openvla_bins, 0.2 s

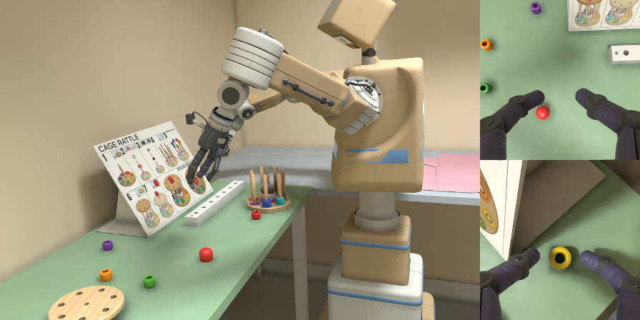R -130 63 1653, -43 90 2, -38 -20 90, 42, tips 0 -30 146, 0 29 147. L -109 40 1086, -40 82 40, 38 -25 89, 32, tips 0 25 146, 0 -24 147. Base. Camera 495, -7 -97 -24

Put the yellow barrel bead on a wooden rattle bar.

129 139 131 128 128 128 84 128 128 128 128 128 128 128 128 128 128 128 128 66 128 128 128 128 128 128 128 128 128
